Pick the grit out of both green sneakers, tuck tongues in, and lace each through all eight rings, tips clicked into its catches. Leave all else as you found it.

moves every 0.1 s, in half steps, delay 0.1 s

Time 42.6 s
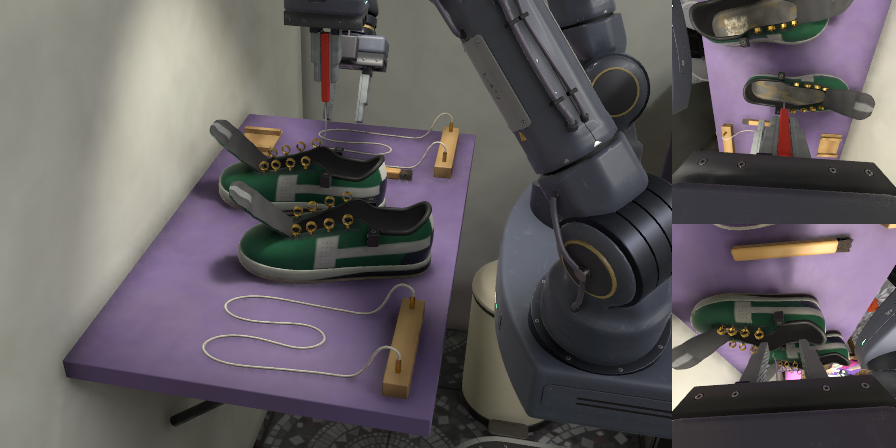C532 R501629526489585448598500480040e571535542 L495608516499600499402500520011e531544444

R527496408500484500500 L534498393500484500500
R529498406500484500500 L536500391500484500500
R529500406500482500500 L536500393500482498500
R526506418500484500500 L533500405500484498500
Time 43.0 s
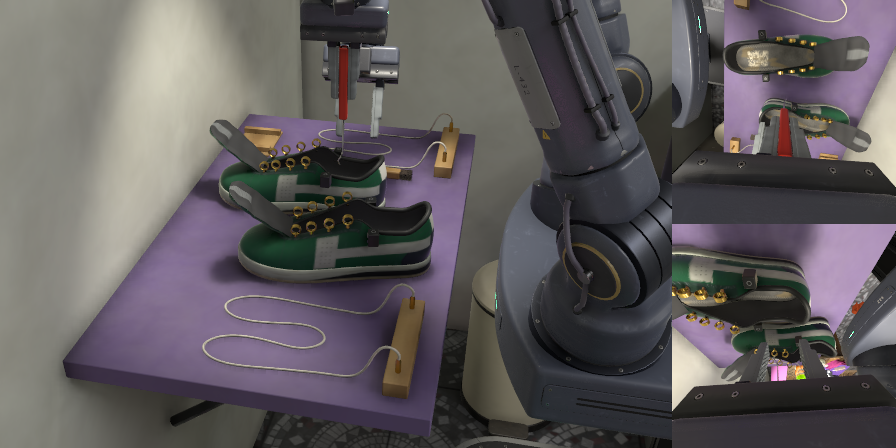C532 R506629507495585448600500491040e573534539 L501608494499600500400499509011e539535423

R523514430500488500500 L528500418500488500500
R517524455500492500500e483500483 L518500445500492500500
R509530479e477504488 L508498477
R502526496e481504493
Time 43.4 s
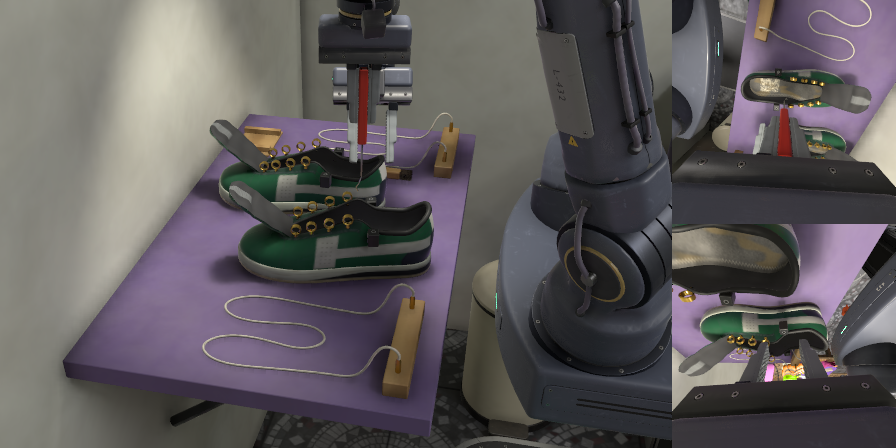C532 R510632495499585448600500499040e571534536 L506608480499600500400499501011e544532414

hold
hold
hold
R500510496 L500520498
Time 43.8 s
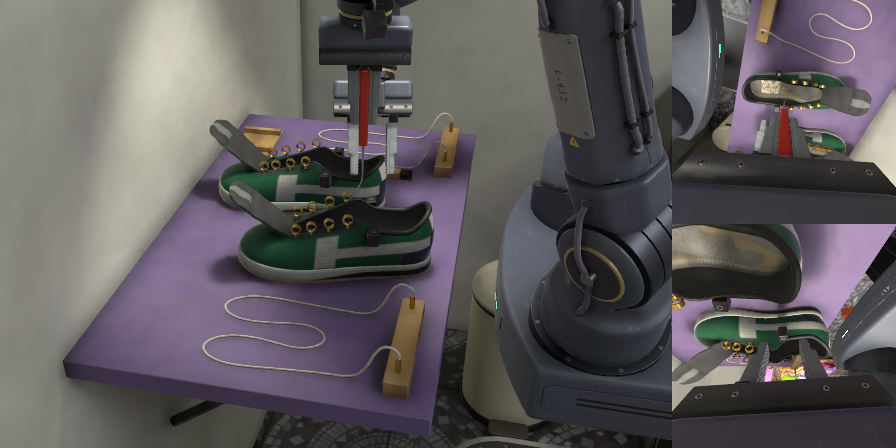C532 R510635494500585447600500499040e569534536 L506608480500600500400500501011e544532414

R497522492498500500500 L498542498
R499528488 L498552498
R501526488 L502550500
R503526488 L504548500
